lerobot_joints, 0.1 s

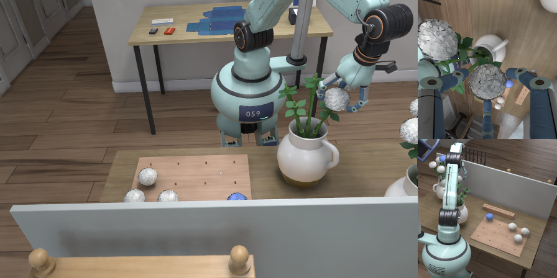R joints -16 29 69 -2 98 49, 461 127 401, -36 -10 -93, 80 -55 -25, 76, tips 0 -46 146, 40 23 147, -40 24 147. Torso joints 285. Base. Camera 1233 -304 930, -78 6 -63, 13 99 -6
{"j1.pos": -15.9, "j2.pos": 28.8, "j3.pos": 68.5, "j4.pos": -2.0, "j5.pos": 97.8, "j6.pos": 48.9, "grip.pos": 54, "thumb_x.pos": 0.0, "thumb_y.pos": -46.0, "thumb_z.pos": 146.3, "index_x.pos": 39.9, "index_y.pos": 23.0, "index_z.pos": 146.7, "middle_x.pos": -40.3, "middle_y.pos": 23.5, "middle_z.pos": 146.6, "t1.pos": 284.7, "forward.pos": 0.0, "left.pos": 0.0, "turn_left.pos": 0.0}

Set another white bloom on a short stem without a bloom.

{"j1.pos": -15.9, "j2.pos": 29.3, "j3.pos": 66.2, "j4.pos": -2.0, "j5.pos": 99.6, "j6.pos": 48.9, "grip.pos": 54, "thumb_x.pos": 0.0, "thumb_y.pos": -45.9, "thumb_z.pos": 145.6, "index_x.pos": 39.4, "index_y.pos": 22.9, "index_z.pos": 146.9, "middle_x.pos": -40.0, "middle_y.pos": 23.4, "middle_z.pos": 146.8, "t1.pos": 284.7, "forward.pos": 0.0, "left.pos": -0.2, "turn_left.pos": 0.0}
